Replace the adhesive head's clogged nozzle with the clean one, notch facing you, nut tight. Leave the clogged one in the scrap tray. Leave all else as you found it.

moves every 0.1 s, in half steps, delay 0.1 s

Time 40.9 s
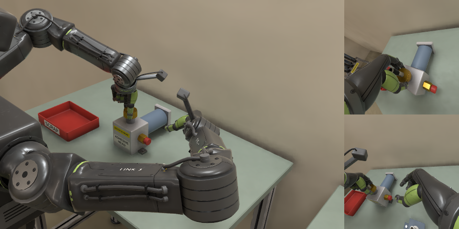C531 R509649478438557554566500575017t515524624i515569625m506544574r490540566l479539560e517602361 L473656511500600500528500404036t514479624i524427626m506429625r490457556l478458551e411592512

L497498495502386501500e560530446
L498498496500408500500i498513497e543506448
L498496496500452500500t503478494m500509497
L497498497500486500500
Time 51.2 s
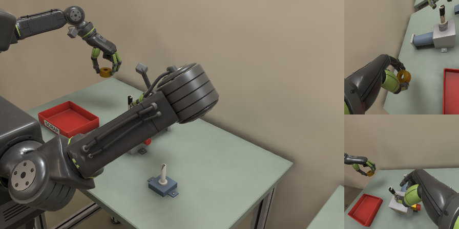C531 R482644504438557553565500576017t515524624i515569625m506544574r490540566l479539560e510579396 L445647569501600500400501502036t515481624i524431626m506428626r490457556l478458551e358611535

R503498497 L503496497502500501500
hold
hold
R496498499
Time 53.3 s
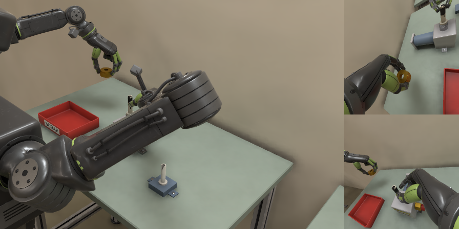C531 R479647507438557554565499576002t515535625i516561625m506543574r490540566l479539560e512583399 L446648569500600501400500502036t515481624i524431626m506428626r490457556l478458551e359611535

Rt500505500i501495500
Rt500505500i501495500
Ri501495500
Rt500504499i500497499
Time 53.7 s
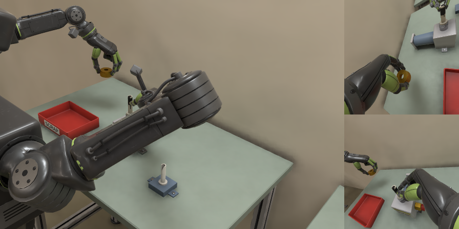C531 R479647507438557554565499576000t515541625i517555626m506543574r490540566l479539560e512583399 L446648569500600501400500502036t515481624i524431626m506428626r490457556l478458551e359611535

Rt501509497i501492497m500500498r500500498l500500498
Rt500507498i500494498m500500497r500500497l501500497
Rm500500497r500500497
Ri501495498m500500497r500500497l501500497
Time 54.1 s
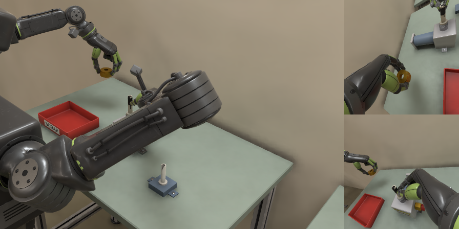C531 R479647507438557554565499576000t515543625i516554626m506544572r490540564l479539558e512583399 L446648569500600501400500502036t515481624i524431626m506428626r490457556l478458551e359611535

Rt501505498i501495498m500500497l500501498
Rr500501498
Rl500501499
Rt500504498
Ri501496499
hold
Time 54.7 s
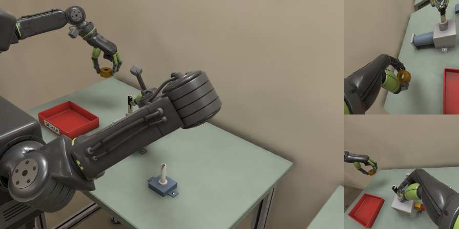C531 R479647507438557554565499576000t515542624i516554626m506544568r490541561l479540555e512583399 L446648569500600501400500502036t515481624i524431626m506428626r490457556l478458551e359611535

hold
hold
R498498496
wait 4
Rt500504499
hold
hold
R515490481t500502499i500499499
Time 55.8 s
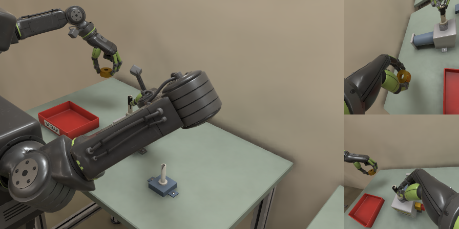C531 R478647507438557554565499576000t515542624i517554626m506544568r490541561l479540555e512583399 L446648569500600501400500502036t515481624i524431626m506428626r490457556l478458551e359611535

R532482461t500493500i499506500m500500503r500500502l500500502
R548474441t500484500i498515500m500500505r500499504l501499504e499488432
R558470433t500482500i498516500m500500505r500499505l500499504
R550474443m500500502r500500502
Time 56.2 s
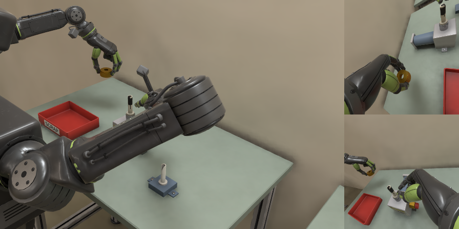C531 R485644500438557554565499576001t515536624i516560626m506543571r490541563l479540557e512582390 L446648569500600501400500502036t515481624i524431626m506428626r490457556l478458551e359611535

R533482460497500500500m500500501r500500501l500500501
R515492481t500499500
R504496495 L498498499
hold
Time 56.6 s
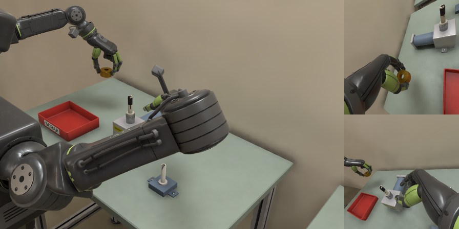C531 R493640491438557553565500576019t515523624i515571626m506543574r490540566l479539559e512582378 L446647569500600501400500502036t515481624i524431626m506428626r490457556l478458551e359611535

hold
hold
R501496496501502498500
R509494492
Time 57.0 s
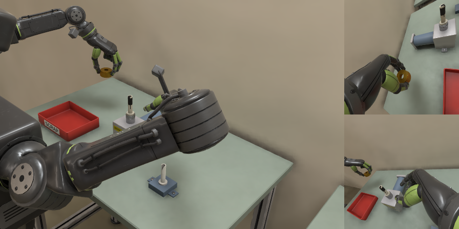C531 R493640491438557553565501576018t515524624i515571626m506543574r490540566l479539559e512582378 L446648569500600501400500502036t515481624i524431626m506428626r490457556l478458551e359611535

R517490486501504498500
R528486479501506498500
R535480470503506497500
R543478463503508497500 L500496497
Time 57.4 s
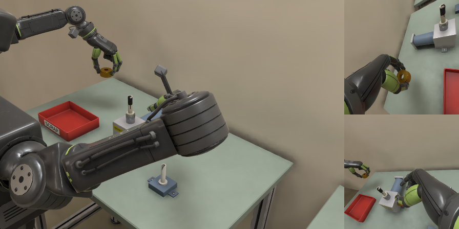C531 R497638489440558556567499574018t515524624i515571626m506543574r490540566l479539559e511581374 L446647569500600501400500502036t515481624i524431626m506428626r490457556l478458551e359611535

R548476457504510498500
R551476451504512498500
R553478445503512500500e490520437
R554480441503512500500
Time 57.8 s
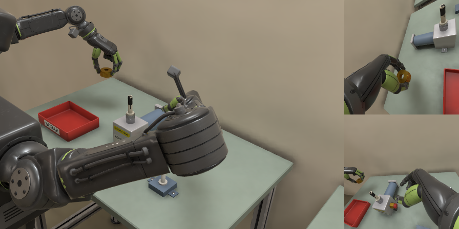C531 R508634480445557561573496568018t515524624i515571626m506543574r490540566l479539559e509582363 L446647569500600501400500502036t515481624i524431626m506428626r490457556l478458551e359611535

R553484435504514501500
R548488436505512504500e488542433
R541496438505512507500e490556437 Lt503477495m500510496
R537504442505512507500e490564443
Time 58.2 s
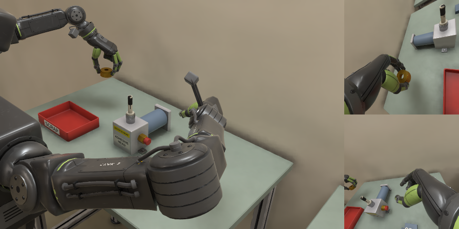C531 R520630468451554568579495561018t515524624i515571626m506543574r490540566l479539559e507590348 L446647569500600501400500502036t515481624i524431626m506428626r490457556l478458551e359611535

R528512450505508509500e492570450
R517518460504506511500e496576461
R509524474504504511500e500584472
R499528489504502511500e506586489
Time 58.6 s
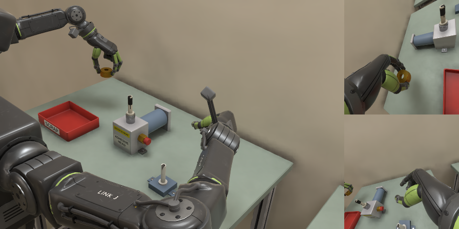C531 R527633457452548574583499555018t515524624i515571626m506543574r490540566l479539559e505605336 L446647569500600501400500502036t516481625i524430626m506428625r490457556l478458551e359611535

R490530502503498513500e511584499
R482530519502494510500e517586514
R473528532501492508500e520586529
R466524544499490507500e524574543
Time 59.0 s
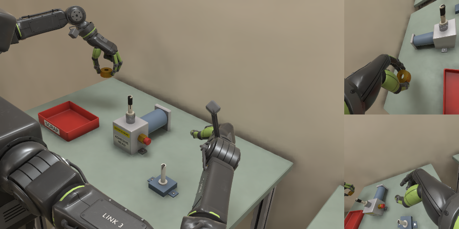C531 R526640458447542574583505556018t515524624i515571626m506543574r490540566l479539559e507624336 L446647569500600501400500502036t516481625i524430626m506428625r490457556l478458551e359611535

R458520554499490504500e525564552 Lt501477494
R455512561499488502500e527554561
R449506565497486500500e528544567
R447500565495488496500e528530573
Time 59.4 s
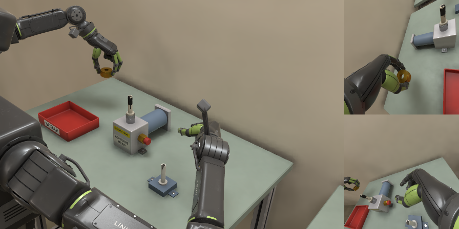C531 R517644469440540569577509563018t515524624i515571626m506543574r490540566l479539559e512638347 L446647569500600501400500502036t516480624i524430626m506428625r490457556l478458551e359611535

R445496564495488493500e525522573
R446494559495488491500e523514573
R449490556496490489500e521504569
R451488550497490487500e518498566
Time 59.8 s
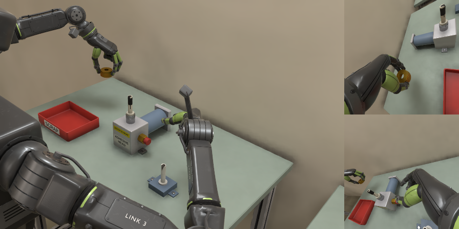C531 R505645483435545561571508570018t515524624i515571626m506543574r490540566l479539559e518643363 L446647569500600501400500502036t516480624i524430626m506428625r490457556l478458551e359611535

R453486544497492487500e514494561
R459488537496494489500e512490551
R465488530498494490500e510486545
R472490524498496490500
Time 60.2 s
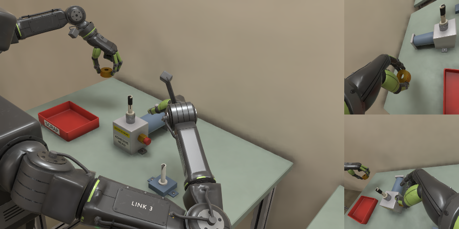C531 R495643493436553556567504574018t515524624i515571626m506543574r490540566l479539559e521642376 L446647569500600501400500502036t516480624i524430626m506428625r490457556l478458551e359611535

R478490518499498492500
R484492510499498494500 Lt501476494m500511497
R491496505
R497498500
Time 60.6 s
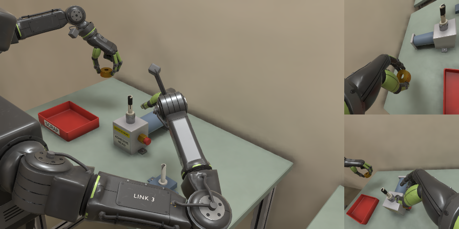C531 R490641497438557554565500576018t515524624i515571626m506543574r490540566l479539559e521640382 L446647569500600501400500502036t516480624i524430626m506428625r490457556l478458551e359611535

hold
Lt501478494
hold
R496498499
R486504507
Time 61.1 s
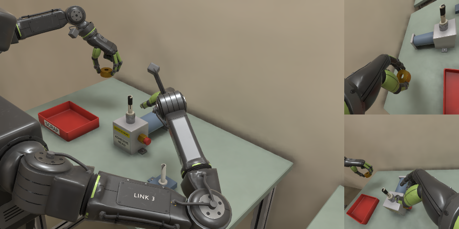C531 R490641498438557553565500576018t515524624i515571626m506543574r490540566l479539559e521641383 L446647569500600501400500502036t515480624i524430626m507428625r490457556l478458551e359611535

R475510518
R464514528501500498500e498508537
R459516531
R458516532
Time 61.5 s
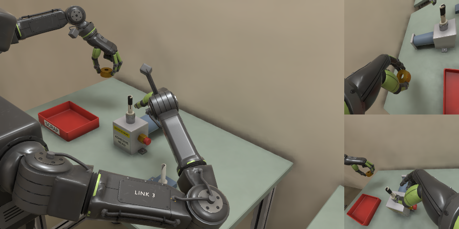C531 R484644502438557554565500576018t515524624i515571626m506543574r490540566l479539559e521642388 L446648569500600501400500501036t515480624i524430626m507428625r490457556l478458551e359611535

R459516531
R467514525
R476510517
R486504507
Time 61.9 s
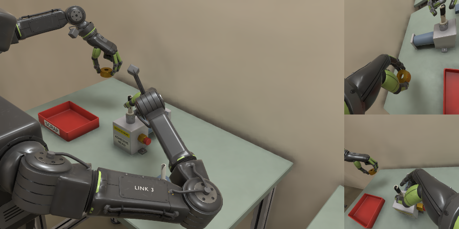C531 R476648509438557554565500576018t515524624i515571626m506543574r490540566l479539559e519645397 L446647569500600501400500502036t515480624i524430626m507428625r490457556l478458551e359611535

R494498501
hold
hold
Rt500504500i500496500
R503498497
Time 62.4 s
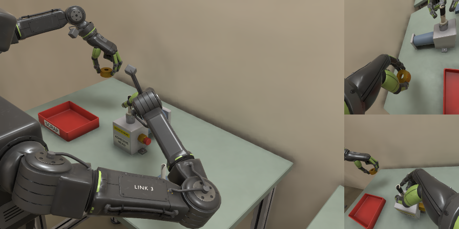C531 R475648510438557554565500576018t515524624i515571626m506543574r490540566l479539559e519646399 L446647569500600501400500502036t515480624i524430626m507428625r490457556l478458551e359611535

Rt500504500i500496500
Rt500504500i500496500 Lt503478495
Ri500496500
Rt500503500i500496500
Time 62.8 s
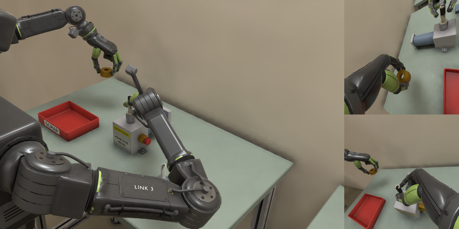C531 R475648510438557554565500576010t515529624i515565626m506543574r490540566l479539559e519646398 L446647569500600501400500502036t516480624i524430626m507428625r490457556l478458551e359611535

Rt500503500i500496500
Rt500503500i501496500
Rt500503500i501495500
Rt500503500i501495500
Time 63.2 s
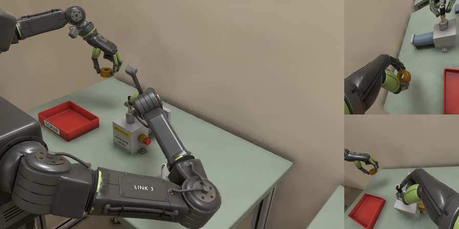C531 R475648510438557554565500576004t515533624i516561626m506543574r490540566l479539559e519646398 L446647569500600501400500502036t516480624i524430626m507428625r490457556l478458551e359611535

Rt500499500i500498500
Rt500504499i500495498
Rt501510497i501491496m500500497r500500497l500500498
Rt501514496i502488496l501500497
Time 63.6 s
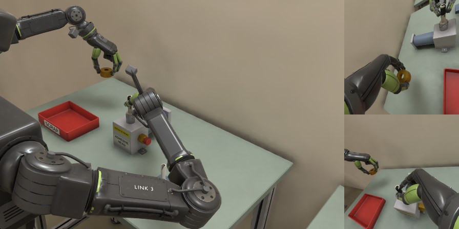C531 R475648510438557554565500576003t515533624i516558626m506543574r490540566l479539559e519646398 L446647569500600501400500502036t516480624i524430626m507428625r490457556l478458551e359611535

Ri502489496m500500497r500500497
Ri502488496m500500497r500500497l501501498
Rm500500497r500500497l500500498
Rm500500497r500500497l500500498
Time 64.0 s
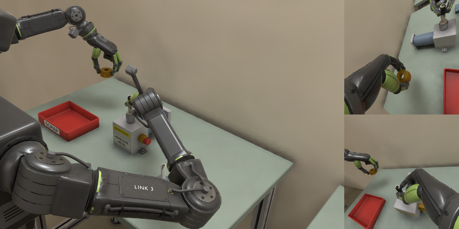C531 R475648510438557554565500576002t515534624i516558625m506544570r490540561l479540556e519646398 L446647569500600501400500502036t516480624i524430626m507428625r490457556l478458551e359611535

Rm500500497r500500497l500500498 Lt501478495
R500494497
R497476497498500499500m500500497r500501498l500501498
R492458501498498496500
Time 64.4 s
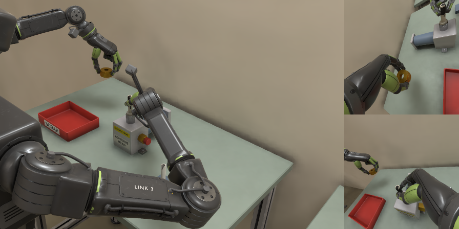C531 R475647510438557554565500576002t515534624i516557625m507544566r491540558l479540553e519646398 L446647569500600501400500502036t516480624i524430626m507428625r490457556l478458551e359611535

R467458515495486481500m500500497l500501498
R442466530492474465500m500501498r499501499
R423476540490468455500
R419484542490464453500
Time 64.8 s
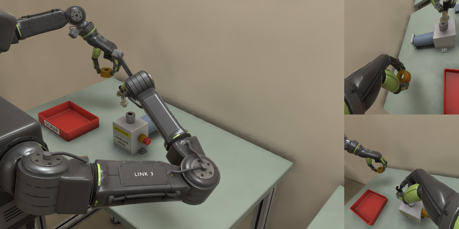C531 R467640514443570543554492584002t515534624i516557625m507545563r490541557l478541551e518638408 L446647569500600501400500502036t516481624i524430626m507428625r490457556l478458551e359611535

R417494541490464453500r500502499l500501500
R417502541490464453500
R417514541490464453500
R419524539491464451500
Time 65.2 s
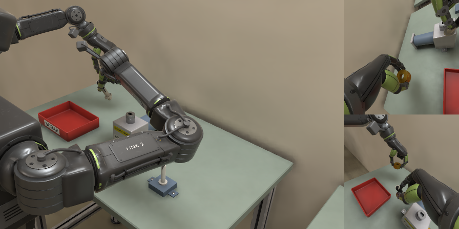C531 R449641523463590524524485596002t515534624i516557625m507545563r490543556l478542551e510626428 L446648569500600501400500502036t516481624i524430626m507428625r490457556l478458551e359611535

R417532538491466451500
R414536538490466453500
R414538538490464453500e403448573
R418544536491464454500e401458564
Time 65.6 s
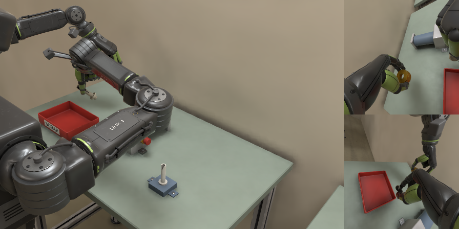C531 R432649531494599510492489599002t515534624i516557625m507545563r490543556l478542551e494616446 L446648569500600501400500502036t516481624i524430626m507428625r490457556l478458551e359611535

R433560531493472461500
R448578522494478472500
R473570511497488485500e457540524
R492548501e484536510
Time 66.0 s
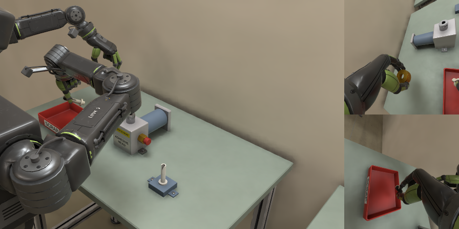C531 R419663537519598506471500596002t515534624i516557625m507545563r490543556l478542551e474613457 L445648569500600501400500502036t516481624i524430626m507428625r490457556l478458551e359611535

R500522497e499524502
R501504496e499508502
hold
Lt500477494i499510498m499511496
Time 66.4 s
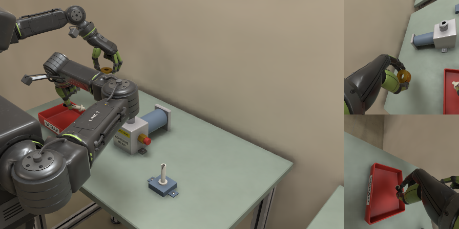C531 R419668537520598506471500596002t515534624i516557625m507545563r490543556l478542551e473618458 L446647569500600501400500502036t516481624i524430626m507428625r490457556l478458551e359611535

R498500499
R500518497
R501538496
R501548496 Lt502478495
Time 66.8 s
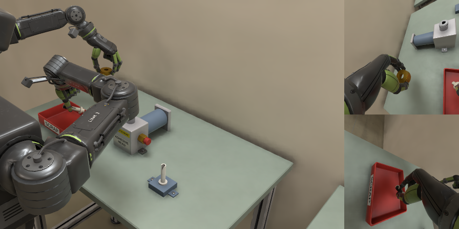C531 R419671537520598506470500596002t515534624i516557625m507545563r490543556l478542551e473619458 L446647569500600501400500501036t515480624i525430626m506428625r490457556l478458551e359611535

R500548497t502513496i502489496e496544502 Le504502501
R500538497e498544499
R500524497e494534501
R501516498
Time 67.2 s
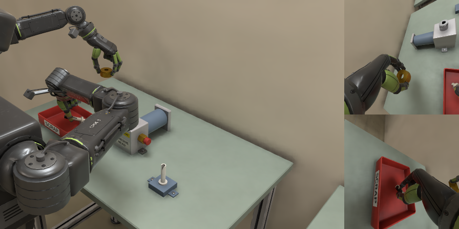C531 R419681537520598506470500596002t515534624i516558625m507545563r490543556l478542551e473626458 L446648569500600501400500502036t515480624i525430626m506428625r490457556l478458551e359611535

R500512497
R501508496
hold
hold
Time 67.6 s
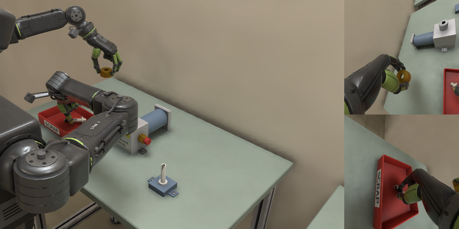C531 R419684537520598506470500596002t515534624i516558625m507545563r490543556l478542551e472629458 L446648569500600501400500502036t515480624i525430626m506428625r490457556l478458551e359611535

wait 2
Rt502510497i501492497
Rt500503499i500497499
Rt500499500i500501500
R500492497t500497500i500503500
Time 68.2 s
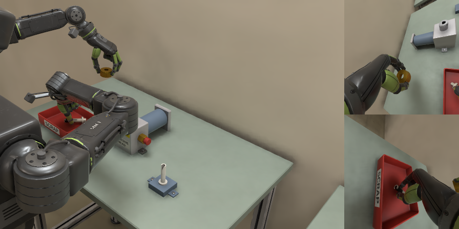C531 R419684537520598506470500596003t515534624i516558625m507545563r490543556l478542551e472629458 L446647569500600501400500502036t515480624i525430626m506428625r490457556l478458551e359611535

R500472497t500495500i500505500
R500452497t500485500i499516500m500498503r500498503l501498503
R504434493500510503500t500488500i499513500m500497505r500497504l500499503
R507428488501520506500m500499509r500500505l500499504
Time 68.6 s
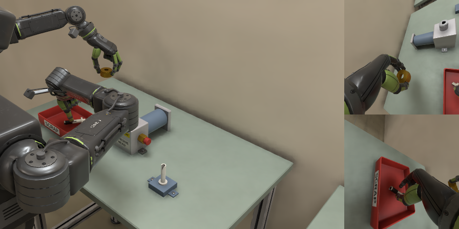C531 R419679537520598506471500596013t515527624i516566626m507544564r490542557l478541552e473626458 L446648569500600501400500502036t515480624i525430626m506428625r490457556l478458551e359611535

R514442486501528508500r500499503l500499502
R516462484501532511500m500501505r500500502l500500502
R516472484501534511500r500500502l500500502
R514472483500534510500r500500502
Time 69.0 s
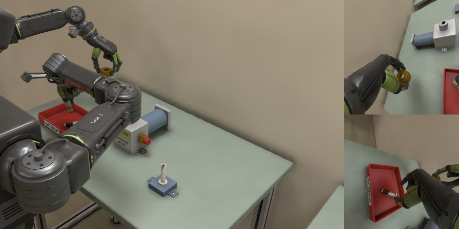C531 R421667535514599504490498599025t515519624i515574625m507543573r490541562l478540556e475620457 L446647569500600501400500502036t515480624i525430626m506428625r490457556l478458551e359611535

R514472483500534510500r500500502l500500502
R515472481500534510500r500500502e504472495
R517472483500534510500m500500501r500500502l501500501e504472495
R514474483500532510500r500499502l501499502e498480499 Lt503479495m500510497
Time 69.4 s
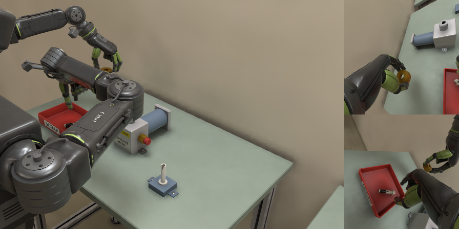C531 R424661532507600501516498599025t515519624i515574625m507543574r490541564l478540558e476616457 L446648569500600501400500502036t515480624i525430626m506428625r490457556l478458551e359611535

R510480488501524508500e498484499
R508486491501516506500e498486499
Re497490500
R501496496500502500500
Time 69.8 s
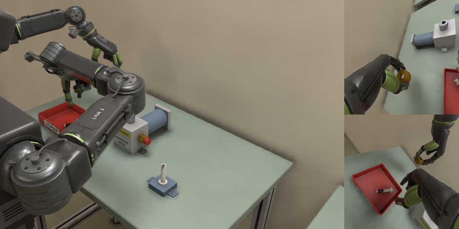C531 R426657530500600501534499594025t515519624i515574625m507543574r490540566l479539560e477612456 L446648569500600501400500502036t516480624i525430626m506428625r490457556l478458551e359611535

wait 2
Lt501478495
Rt500497501i500505501m499500504
Rt500488502i503515502m498505523
Rt500477500i503522500m497528543
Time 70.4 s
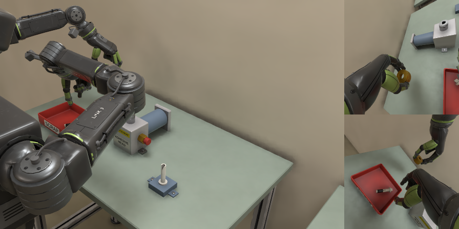C531 R427657530500600500535499594026t515518624i515575626m506543575r490540566l479539560e477611456 L446647569500600501400500502036t516480624i525430626m506428625r490457556l478458551e359611535

Rt500475498i506523498m501552543
Rt500481497m502551525
Ri505508498m501536506
Rm501517500
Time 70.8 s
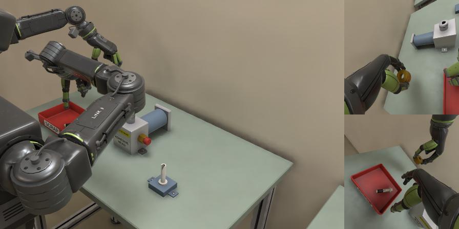C531 R427657530500600500535499594090t515491624i521603625m506590625r490540566l479539560e477611456 L446647569500600501400500502036t516480624i525430626m506428625r490457556l478458551e359611535

hold
Rm500502500
R504496493t500512502i500494500m500493500 L501498493500502500500
R519492477i500490500m500488500 L503504474500508500500
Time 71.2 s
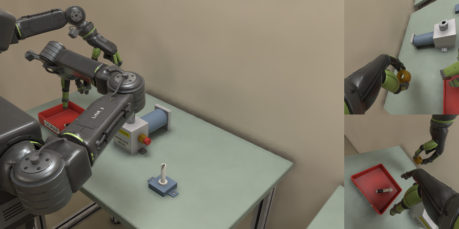C531 R427657530500600500535499594096t515487623i524603625m507606625r490540566l479539560e477611456 L446647569500600501400500502036t516480624i525430626m506428625r490457556l478458551e359611535

R537484458t500514501i500490500m500489500 L508510452500516500500
R561474436t500510500i500490500m500488500e565474455 L513518431500526500500
R577468419t500509500i500489500m500488500e579470438 L514522421498530499500
R585468409t500510500i500489500m500488500e585480425 L511516434498526499500
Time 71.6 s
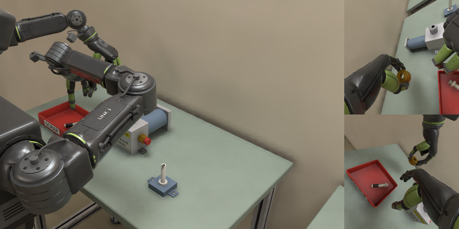C531 R434654522501600501535499594073t515504625i524591626m506592626r490540566l479539560e487608450 L447650560500600501401500513036t516480624i525430626m506428625r490457556l478458551e358613535

R586470408t500510500i500489500m500488500e584494417 L506510455499518502500
R588474409t500509500i500488500m500488500 L502504478
R588480409t500509500i500493500m500489500 L501500493500502500500
R589488410498500499500t500509500i500494500m500494500
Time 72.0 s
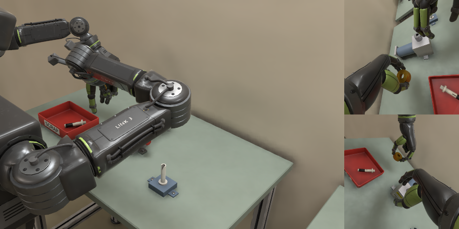C531 R454648503500600501535499594045t515515625i524575626m506576626r490540566l479539560e506606432 L450654550500600500404500527036t516480624i525430626m506428625r490457556l478458551e358614536

R592496413t500501499i500497499m500498499
R595502413t501505499i500494499m500496499r500501498l500500498
R595510413t500503499i500498499m500498499r500501500l500500499
R591522414t500508499i500497500m500497500r500500499l500500499
